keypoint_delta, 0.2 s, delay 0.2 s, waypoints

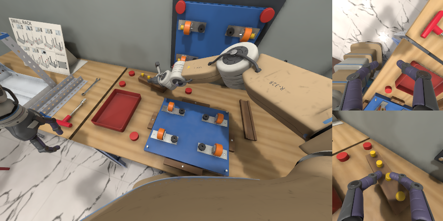R -67 482 585, -35 57 74, 91 1 42, 16, tips 0 -21 145, 0 12 142. L -390 412 167, 0 100 0, -30 0 96, 42, tips 0 30 146, 0 -29 147. Base. Camera 552, 0 81 58, 100 0 0

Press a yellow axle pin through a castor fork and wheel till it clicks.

R501508501482502490522502509t500498500i500521507 L500500502499501503501501494t500500499i500499500 B500500500
